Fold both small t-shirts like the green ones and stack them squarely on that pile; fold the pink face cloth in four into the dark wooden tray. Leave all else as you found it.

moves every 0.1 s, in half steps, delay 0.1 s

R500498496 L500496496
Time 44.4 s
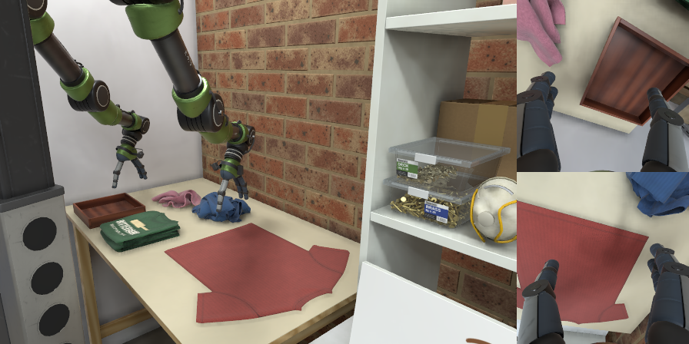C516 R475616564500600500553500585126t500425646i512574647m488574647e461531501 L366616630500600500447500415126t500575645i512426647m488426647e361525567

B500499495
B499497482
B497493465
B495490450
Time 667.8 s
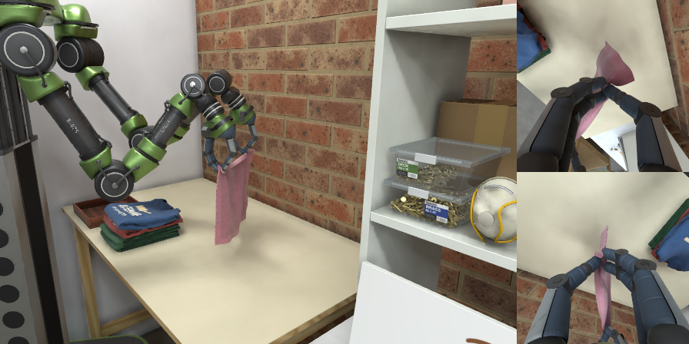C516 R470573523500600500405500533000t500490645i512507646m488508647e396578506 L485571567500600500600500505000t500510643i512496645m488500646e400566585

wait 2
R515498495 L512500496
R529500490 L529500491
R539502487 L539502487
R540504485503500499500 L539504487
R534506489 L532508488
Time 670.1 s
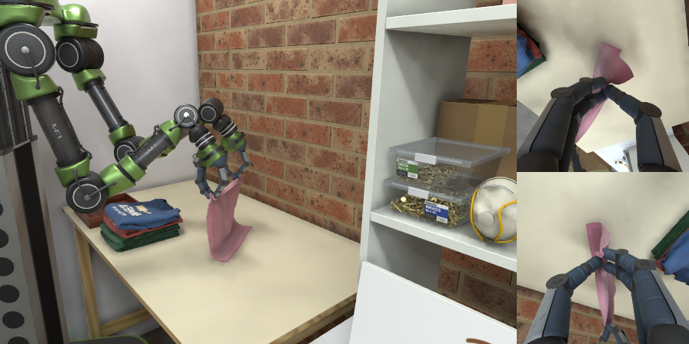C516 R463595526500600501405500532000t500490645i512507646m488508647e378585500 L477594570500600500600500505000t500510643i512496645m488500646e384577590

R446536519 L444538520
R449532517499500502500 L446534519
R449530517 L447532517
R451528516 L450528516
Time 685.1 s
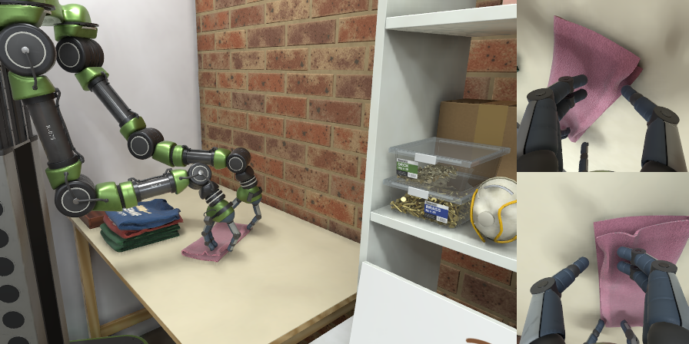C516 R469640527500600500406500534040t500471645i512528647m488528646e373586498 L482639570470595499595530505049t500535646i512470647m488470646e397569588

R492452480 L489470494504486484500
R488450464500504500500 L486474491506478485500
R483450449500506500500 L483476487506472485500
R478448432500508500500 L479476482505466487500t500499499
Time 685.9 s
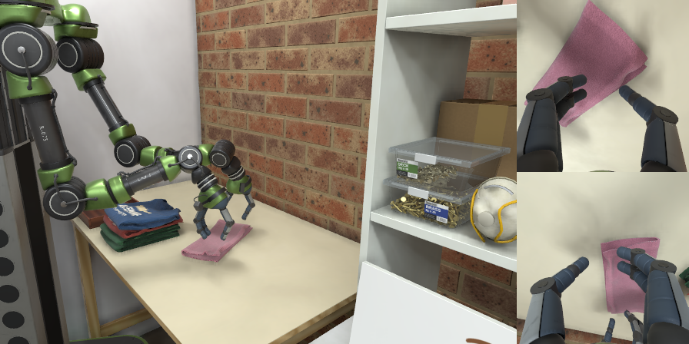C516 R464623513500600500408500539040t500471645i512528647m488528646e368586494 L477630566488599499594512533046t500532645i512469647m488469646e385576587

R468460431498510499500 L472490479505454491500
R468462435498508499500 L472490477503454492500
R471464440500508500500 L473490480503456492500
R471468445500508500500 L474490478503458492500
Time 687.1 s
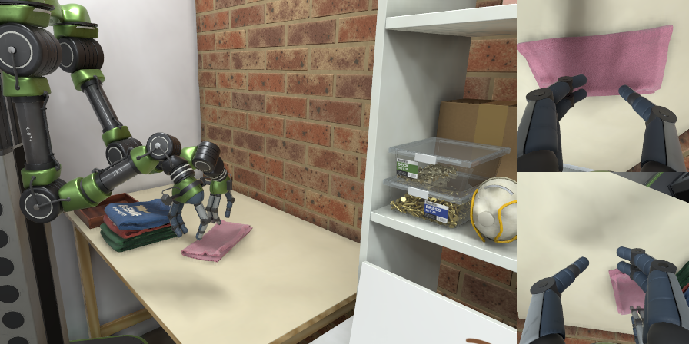C516 R452609485500600500414500551040t500471645i512528647m488528646e357587491 L466626555499600499551501586046t500532646i512469647m488469646e381576581

R482494479500504500500 L484498490500476500500
R486494486 L488500493500482500500
R492496493 L492498497
hold
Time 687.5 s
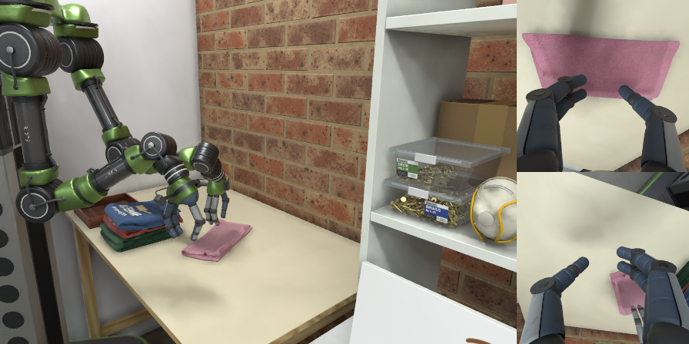C516 R449608482500600500415500553040t500471645i512528647m488528646e355587491 L464626553500600500539500592046t500532646i512469647m488469646e382576579

hold
hold
L500518500500498500500
L503538497500496500500
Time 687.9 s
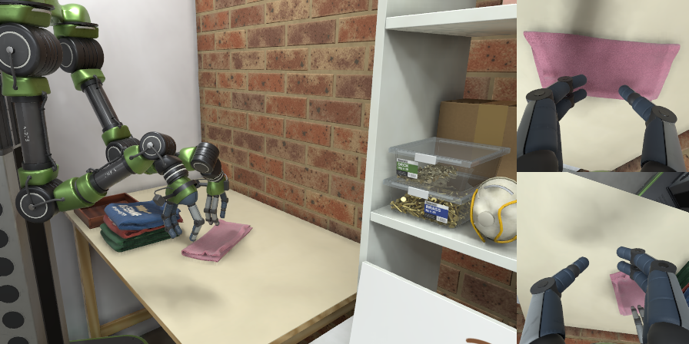C516 R449608481500600500415500553040t500471645i512528647m488528646e355587491 L464626553500600500537500593046t500532646i512469647m488469646e382576579

L503552497500494500500
L503556497
L501558498
L498556499
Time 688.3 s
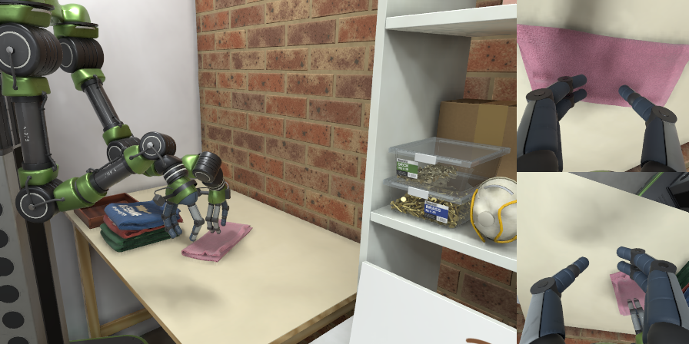C516 R449608481500600500415500553040t500471645i512528647m488528646e355587491 L465634553500600500534500594046t500532646i512469647m488469646e383575578

L497540501
hold
hold
hold
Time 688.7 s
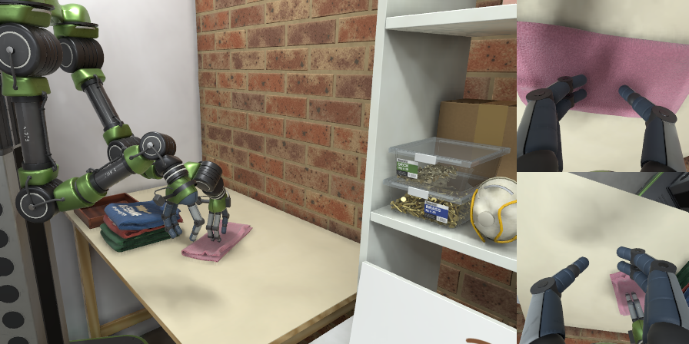C516 R449608481500600500415500553040t500471645i512528647m488528646e355587491 L465641552500600500534500594046t500532646i512469647m488469646e384575578

hold
L497500501
L497502501
L497504501
L497506501
L497508501
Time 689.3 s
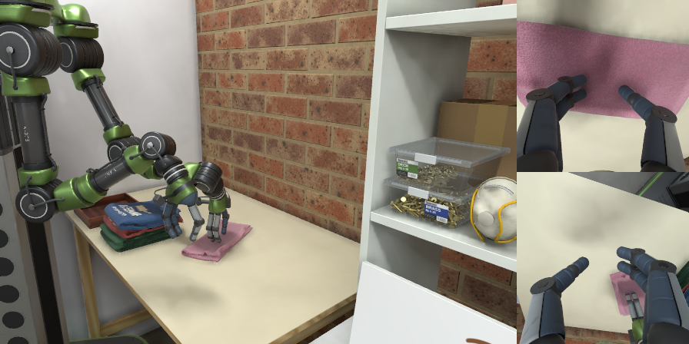C516 R449608481500600500415500553040t500471645i512528647m488528646e355587491 L465641552500600500534500594046t500532646i512469647m488469646e384575578

L497508501
L497508501
hold
hold
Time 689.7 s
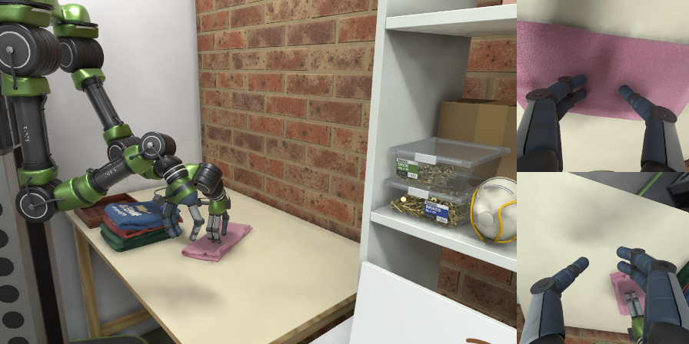C516 R449608481500600500415500553040t500471645i512528647m488528646e355587491 L465642552500600500534500594046t500532646i512469646m488470646e384574578

hold
hold
Lm500499501
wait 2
Lt500495499i500504500m500505500
Lt500495500
Lt500495500i500504500m500505500
Lt500495500i500504500m500505500
L497506503t500495500i500504500m500505500
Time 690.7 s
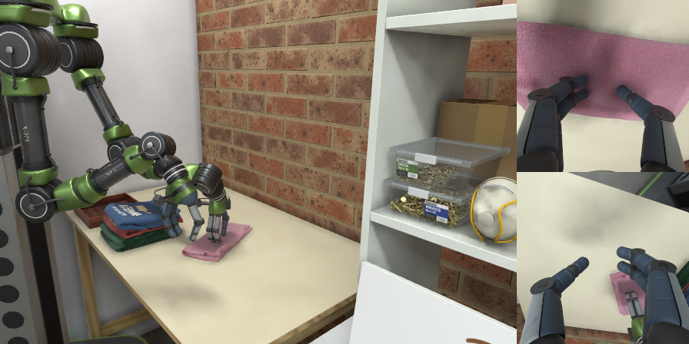C516 R449608481500600500415500553040t500471645i512528647m488528646e355587491 L465642552500600500534500594039t500528646i512472646m488472647e384574578

Lt500495500i500504500m500505500
L497504503t500495500i500504500m500505500
Lt500495500i500504500m500505500
L497506503t500495500i500504501m500505500
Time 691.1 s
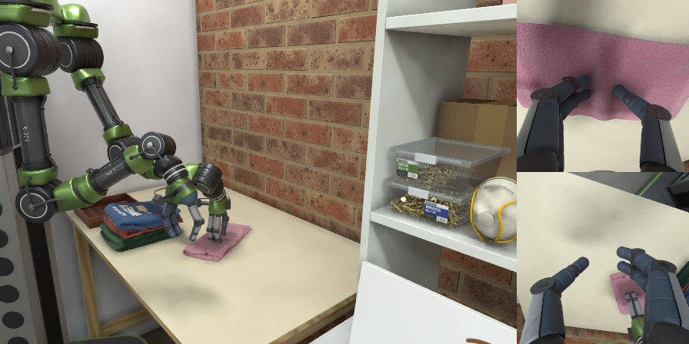C516 R449608481500600500415500553040t500471645i512528647m488528646e355587491 L465642552500600500534500594031t500524646i512475646m488476647e384574578

Lt500495500i500504501m500505500
Lt500495500i500504500m500505500
L497504503t500495500i500505500m500505500
Lt500495500i500506500m500505500
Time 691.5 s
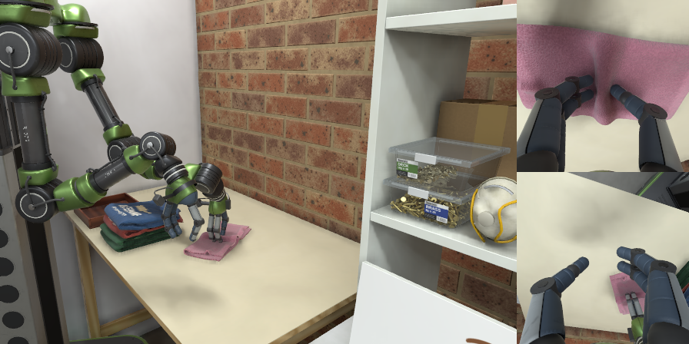C516 R449608481500600500415500553040t500471645i512528647m488528646e355587491 L465642552500600500534500594023t500519646i512478647m488480647e384574578

Lt500494500m500506500
L497506503t500494500i500505500m500506500
Lt500494500i500506500m500506500
Lt500499499i500507499m500507499
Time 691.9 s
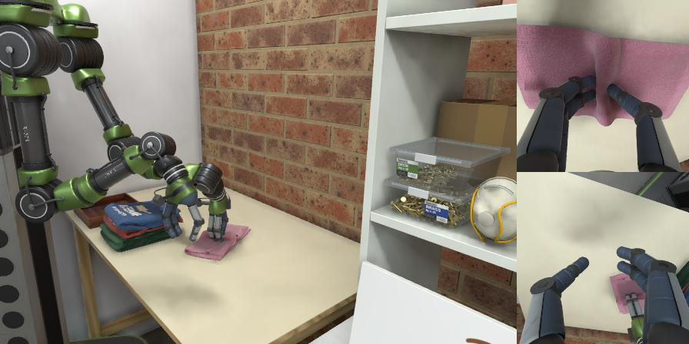C516 R449608481500600500415500553040t500471645i512528647m488528646e355587491 L465642552500600500534500594014t500514647i512482647m488484648e384574578

L497506503i500507499m500503499
L497506503t500490496i500507497m500507497
Lt500478490i500515493m500516493
Lt500468483i500523489m500524489
R497498501 Lt500469481i500524489m500525488
hold
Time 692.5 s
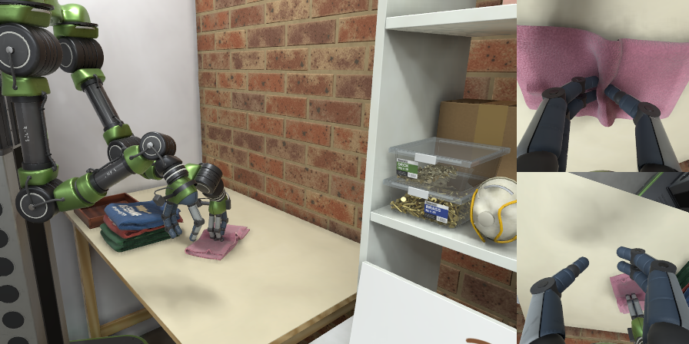C516 R449608481500600500415500553040t500471645i512528647m488528646e355587491 L465643552500600500534500594006t500510644i512487646m488488646e384574578

hold
hold
L497506501
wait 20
L497494501
L497486503
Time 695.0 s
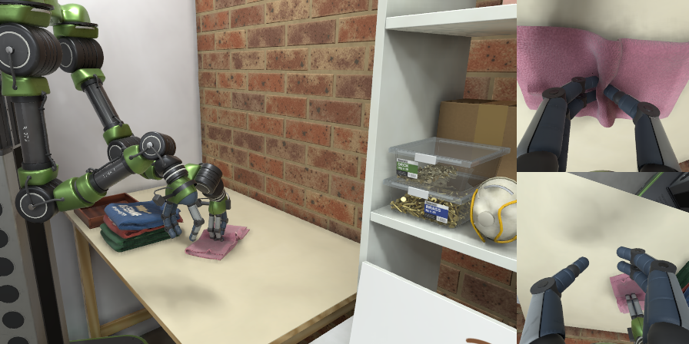C516 R449608481500600500415500553040t500471645i512528647m488528646e355587491 L465643552500600500534500594005t500509644i512487646m488488646e384574578

L497476503
L497466503
L497458501
L497452501
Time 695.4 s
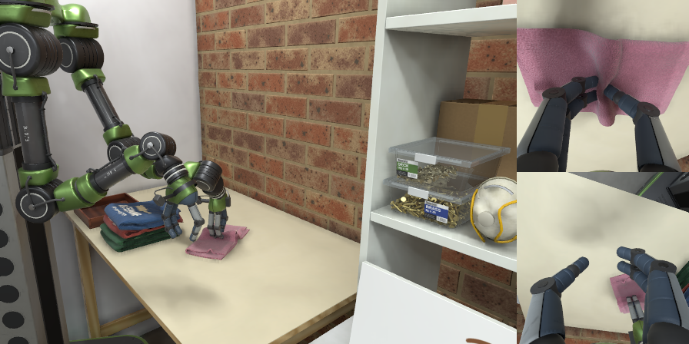C516 R449608481500600500415500553040t500471645i512528647m488528646e355587491 L465640553500600500534500594004t500509644i512487646m488489646e383575578

L497452501
L497454501
L499460502
L499468502502498501500
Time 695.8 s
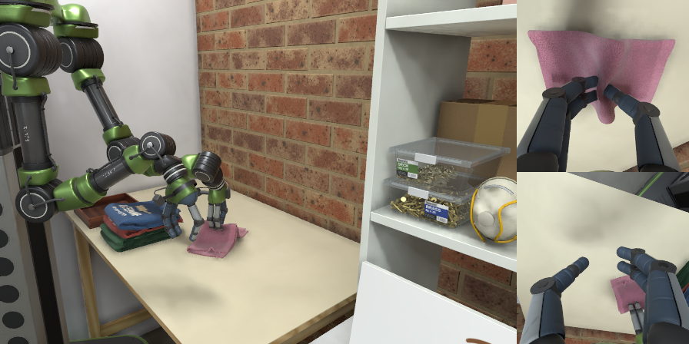C516 R449608481500600500415500553040t500471645i512528647m488528646e355587491 L465632553500600500534500594004t500509644i512487646m488489646e383575578

L499478502
hold
hold
hold
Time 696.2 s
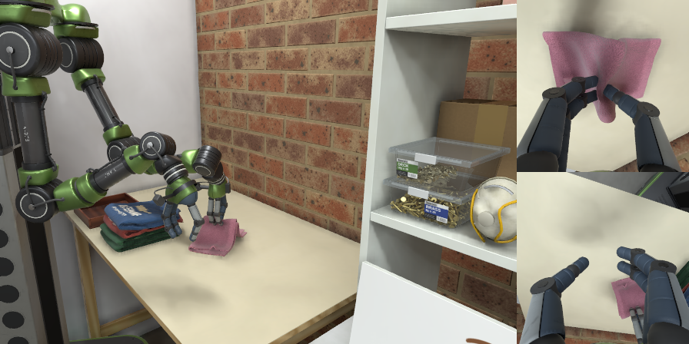C516 R449608481500600500415500553040t500471645i512528647m488528646e355587491 L465628553500600500534500594004t500508644i512486646m488489646e383575578

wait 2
R497496501 L497496501
R497486501e502488501 L497486501e500486500
R497470501e502472501 L497470501e500472500
R497454501e504456500 L497454501e500456500
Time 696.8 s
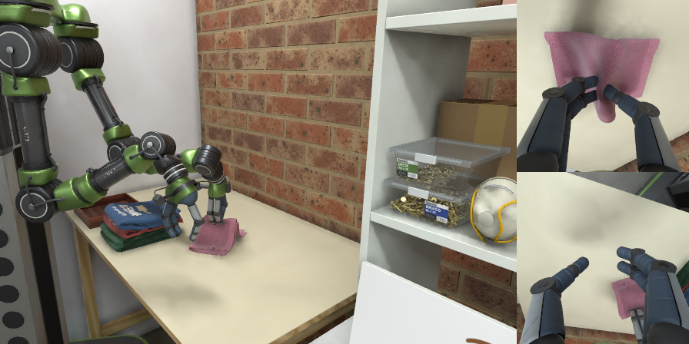C516 R449607481500600500415500553040t500471645i512528647m488528646e355586491 L465627553500600501534500594004t500508644i512486646m488489646e383574578

R497440501e506450500 L497440501e502448501
R497434501e509446499 L497434501e502446501
R497436501e506446500 L497436501e502444501
R499440502e504446500 L497442501e502444501
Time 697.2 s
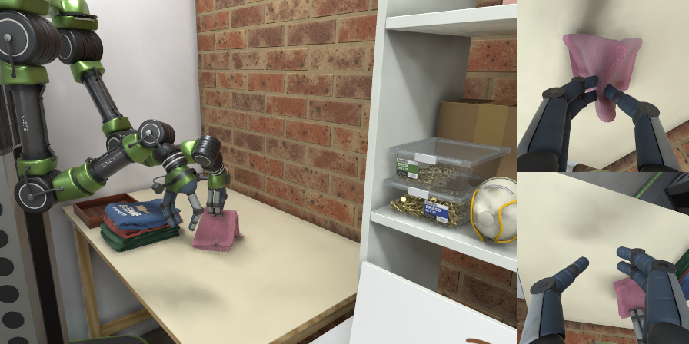C516 R449599481500600500415500553040t500471645i512528647m488528646e355579491 L465619553500600500534500594004t500508644i512486646m488489646e383567578

R499444502e503446499 L497444501e502444501
R499444502e502446501 L497446501e502444501
R497446501e500446500 L497446501e502444501
R497444501e502446501 L497444501e502444501
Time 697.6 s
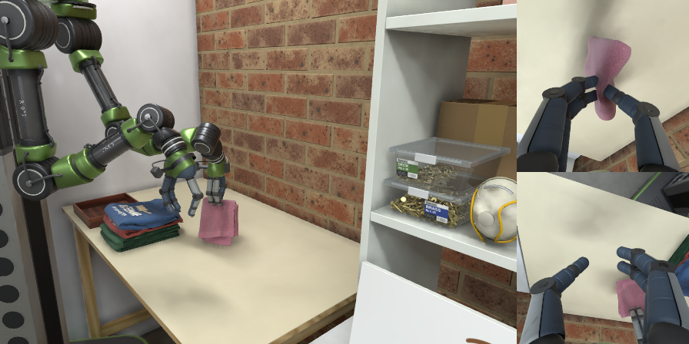C516 R449589481500600500415500553040t500471645i512528647m488528646e356570491 L465610553500600501534500594004t500508644i512486646m488489646e383558578

R497446501e502446501 L497444501e502444501
R497446501e502446501 L497446501e502444501
R497446503e500446500 L497446501e502444501
R497452503e498446499 L497452501e502444501
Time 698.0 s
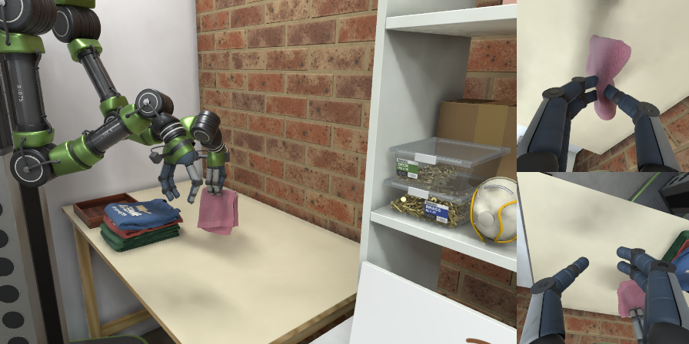C516 R449580481500600500415500553040t500471645i512528647m488528646e356561491 L465601552500600501534500594004t500508644i512486646m488489646e383549578

R497464503e496452500 L497464501e502452501
R497480501
hold
hold
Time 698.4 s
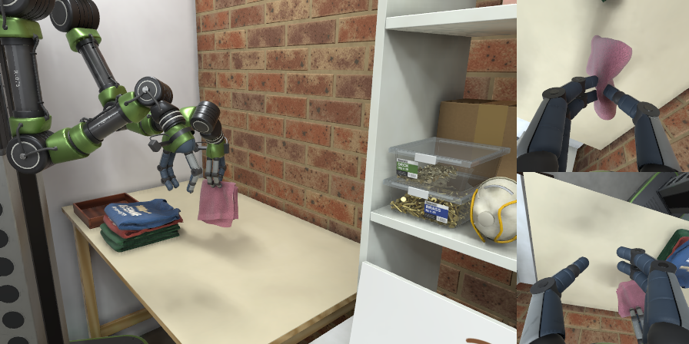C516 R449574481500600500415500553040t500471645i512528647m488528646e355553491 L465595552500600501534500594004t500508644i512486646m488489646e383541578

L499496502
hold
hold
hold
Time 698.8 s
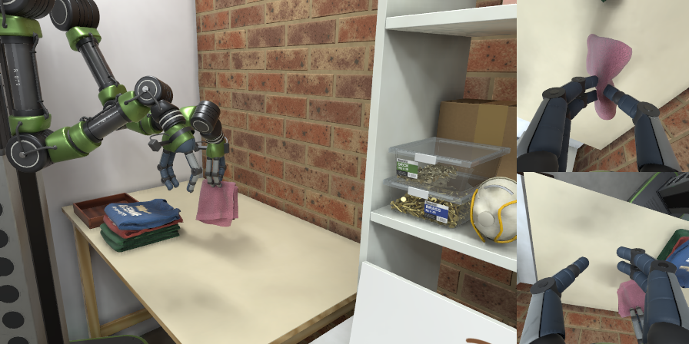C516 R449574481500600500415500553040t500471645i512528647m488528646e355553491 L465594552500600501534500594004t500508644i512486646m488489646e383541578

hold
hold
hold
hold
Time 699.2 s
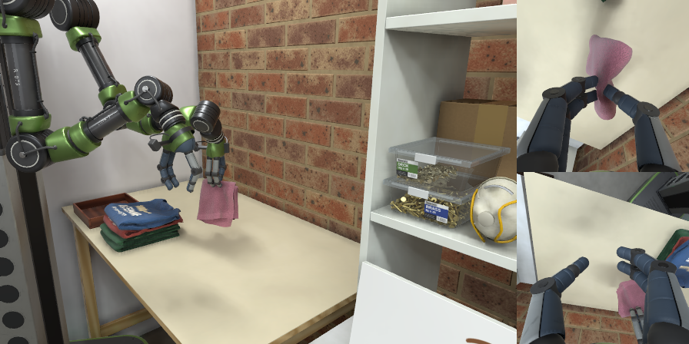C516 R449574481500600500415500553040t500471645i512528647m488528646e355553491 L465594552500600501534500594004t500508644i512486646m488489646e383541578

hold
hold
hold
hold
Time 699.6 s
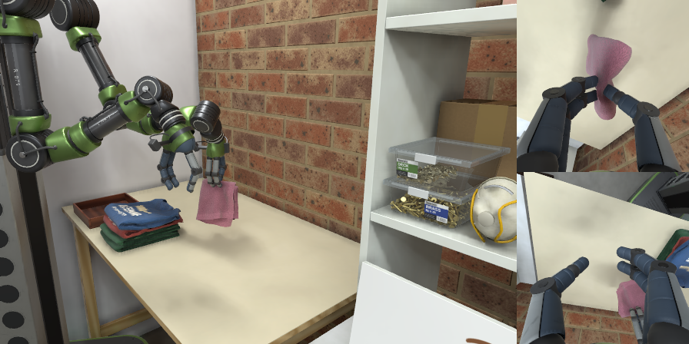C516 R449574481500600500415500553040t500471645i512528647m488528646e355553491 L465594552500600501534500594004t500508644i512486646m488489646e383541578

hold
hold
hold
L501496526498504499500
L503496550498506499500
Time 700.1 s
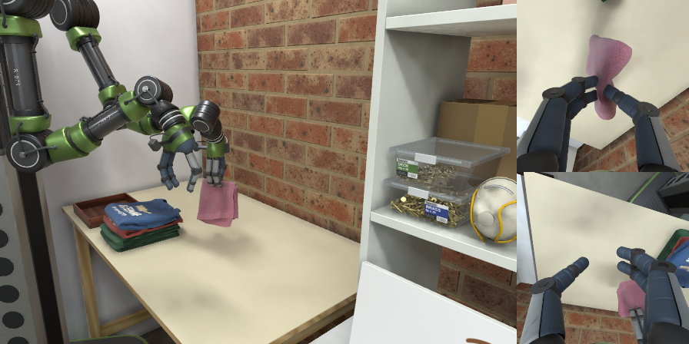C516 R449574481500600500415500553040t500471645i512528647m488528646e355553491 L465594553500600500534500594004t500508644i512486646m488489646e383541578

L503494573498510499500
L501494584500512500500
L497494590500514500500
L490494597500514500500
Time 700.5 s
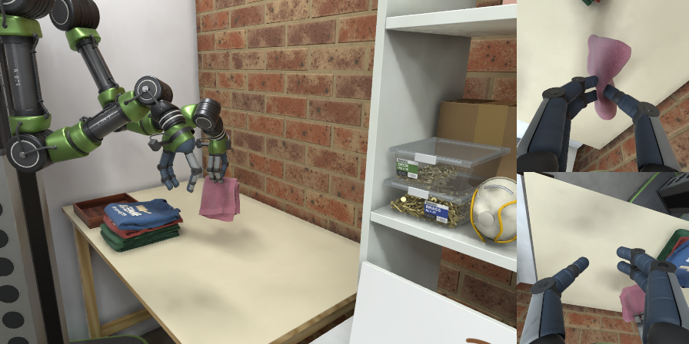C516 R449574481500600500415500553040t500471645i512528647m488528646e355553491 L466594564500600500539501592003t500508644i512486646m488489646e381543583

L478496601500518500500
L466496605500520500500
L451496610499524502500t500473483
L440498616499526504500
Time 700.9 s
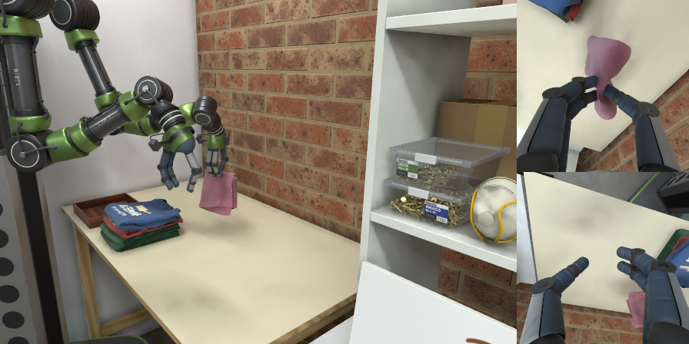C516 R449574481500600500415500553040t500471645i512528647m488528646e355553491 L462593580499600499548501588003t500508644i512486646m488489646e374547590

L430498621498530506500
L423498623495532507500
L419498617495532509500
L415500609495530509500
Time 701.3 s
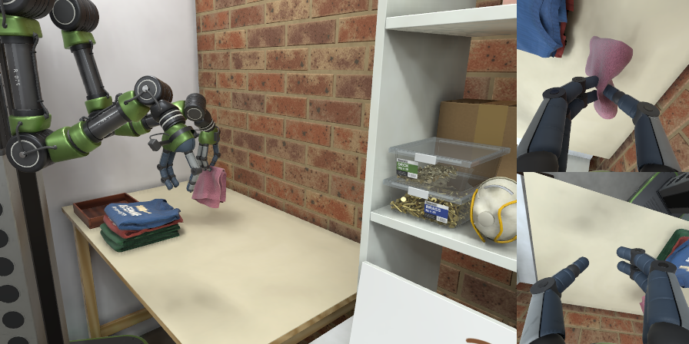C516 R449574481500600500415500553040t500471645i512528647m488528646e355553491 L451593599496600497562505578003t500508644i512487646m488489646e360552598

L410500595495528509500
L406502581495526507500
L405502567495524507500
L405502555495522507500
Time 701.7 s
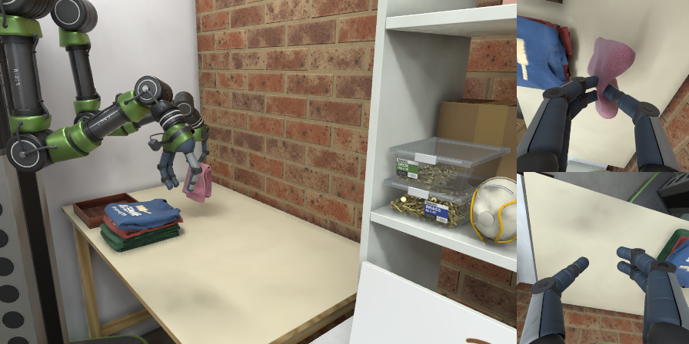C516 R449574481500600500415500553040t500471645i512528647m488528646e355553491 L437593615490599495573511568003t500508644i512487646m488490646e347553601

L409502543493520506500
L412504536494518504500
L419504530496516505500
L425504524496514505500
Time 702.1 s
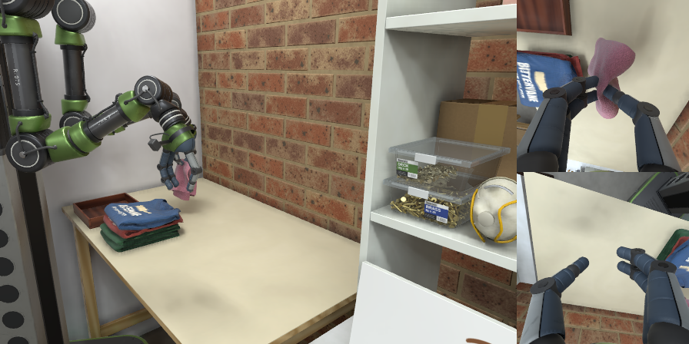C516 R449574481500600500415500553040t500471645i512528647m488528646e355553491 L422594622487599492579515559003t500508643i512487646m488490646e334553599

L447502517
hold
hold
hold
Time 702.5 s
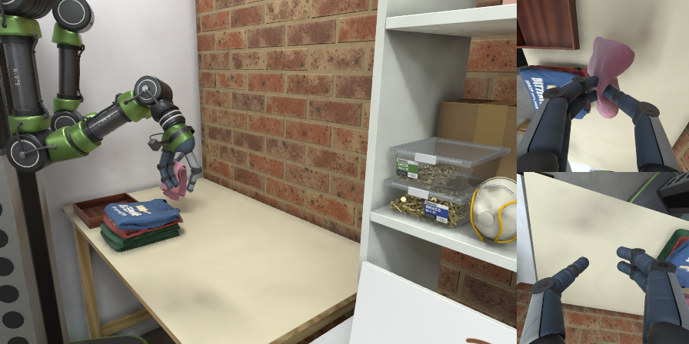C516 R449574481500600500415500553040t500471645i512528647m488528646e355553491 L414595625485598492582517555003t500508643i512487646m488489646e327552596

hold
hold
hold
B497502505
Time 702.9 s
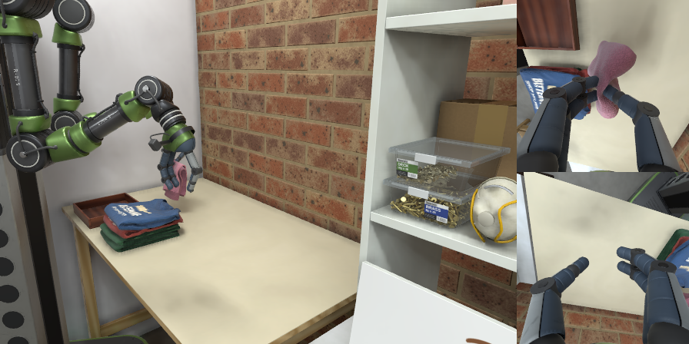C516 R449574481500600500415500553040t500471645i512528647m488528646e355553491 L414595625484598492582518555003t500508643i512487646m488489646e327552596

B490506519
B481512537
R490494505498500499500 B475516549
B474517551
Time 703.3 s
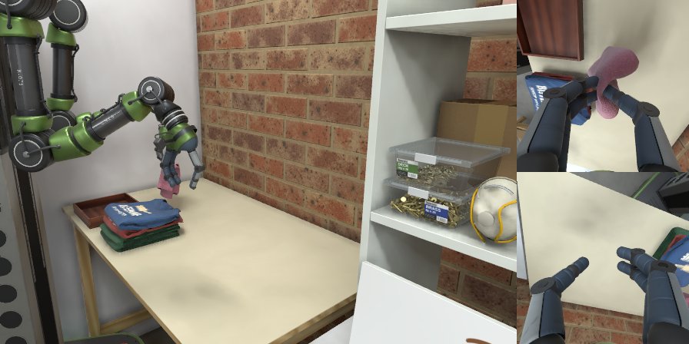C516 R448575492500600500411499546040t500471645i512528647m488528646e353553495 L403595633484598491577518561003t500508643i512487646m488489646e319552597

B478514542
B487508524
hold
hold
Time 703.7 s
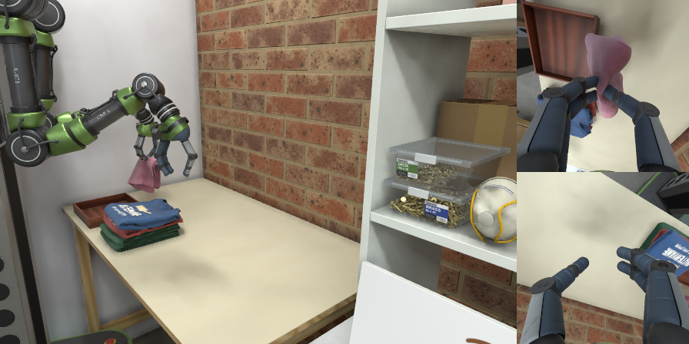C516 R440572510501600499407501537040t500471645i512528647m488528646e349553502 L381594645487598488571517568003t500508643i512487646m488489646e303552600

hold
hold
hold
hold
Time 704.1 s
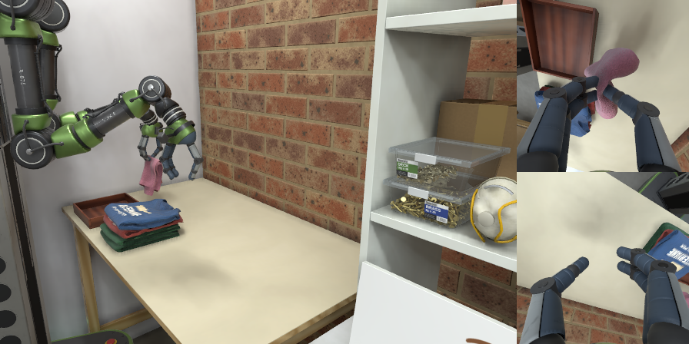C516 R445575508499600500407500537040t500471645i512528647m488528646e350553502 L385595643486598489571518568003t500508643i512487646m488489646e303552600

hold
hold
hold
hold
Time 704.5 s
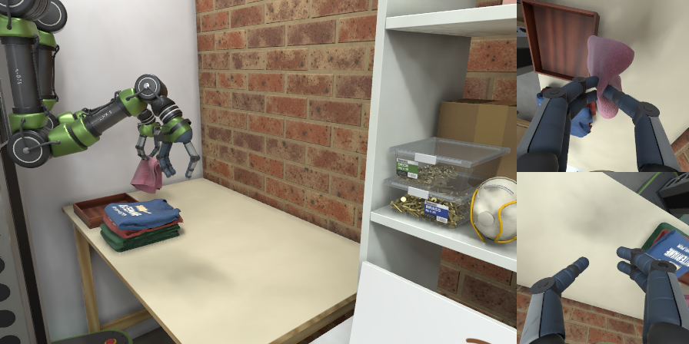C516 R443573509500600499407500537040t500471645i512528647m488528646e349553502 L383594644486598489571518568003t500508643i512487646m488489646e303552600

hold
hold
hold
hold
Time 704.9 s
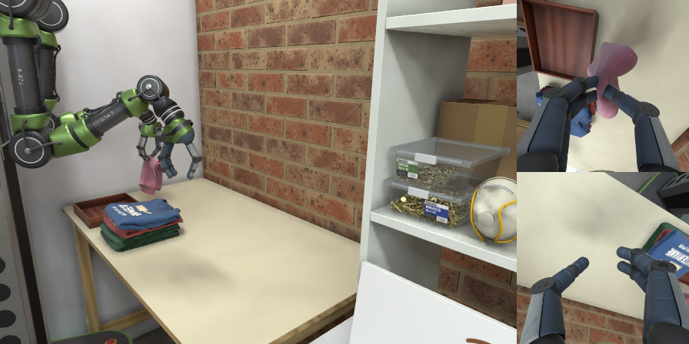C516 R443574508500600500407500537040t500471645i512528647m488528646e349553502 L384595644486598489571518568003t500508643i512487646m488489646e303552600

hold
hold
hold
hold
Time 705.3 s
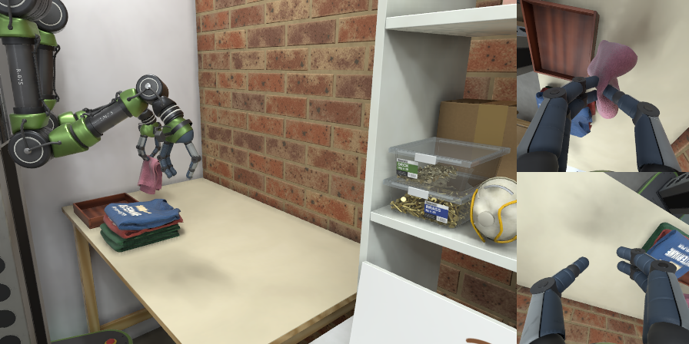C516 R443574508500600499407500537040t500471645i512528647m488528646e349553502 L384595644486598489571518568003t500508643i512487646m488489646e303552600

hold
hold
hold
hold
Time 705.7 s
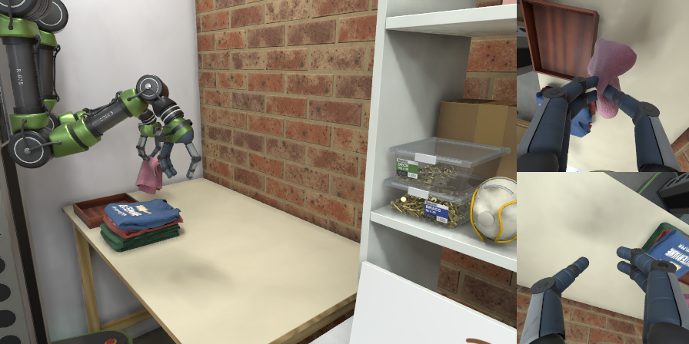C516 R443574508500600499407500537040t500471645i512528647m488528646e349553502 L384595644486598489571518568003t500508643i512487646m488489646e303552600

hold
hold
hold
hold
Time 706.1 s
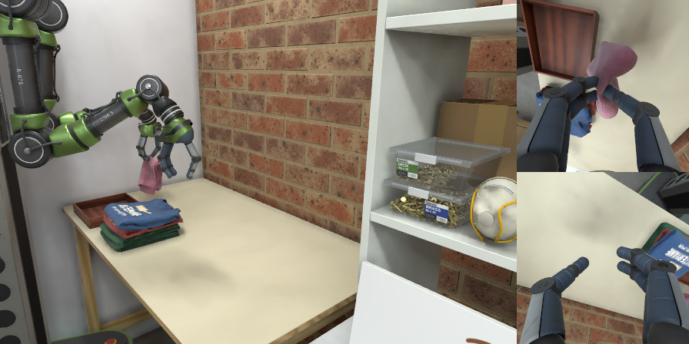C516 R443574508500600499407500537040t500471645i512528647m488528646e349553502 L384595644486598489571518568003t500508643i512487646m488489646e303552600

hold
hold
hold
hold
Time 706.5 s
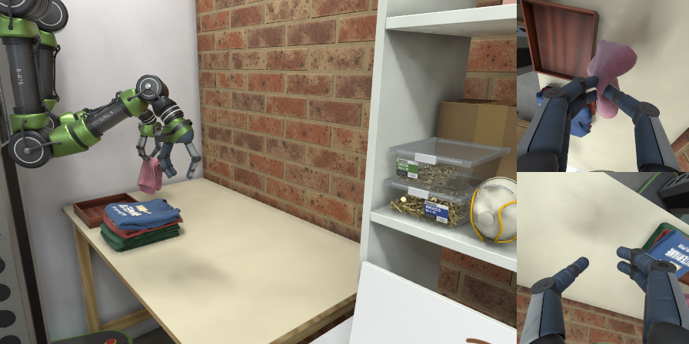C516 R443574508500600499407500537040t500471645i512528647m488528646e349553502 L384595644486598489571518568003t500508643i512487646m488489646e303552600

hold
hold
hold
hold
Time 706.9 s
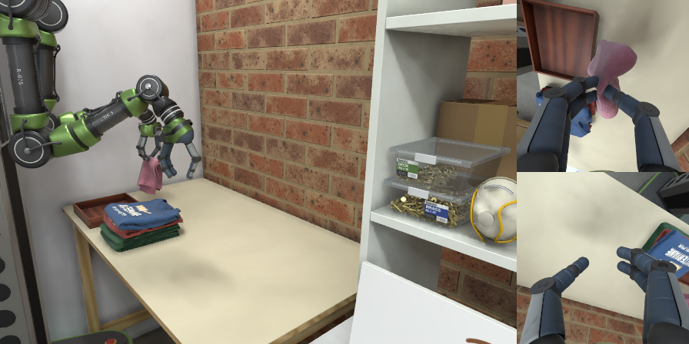C516 R443574508500600499407500537040t500471645i512528647m488528646e349553502 L384595644486598489571518568003t500508643i512487646m488489646e303552600

hold
hold
hold
hold
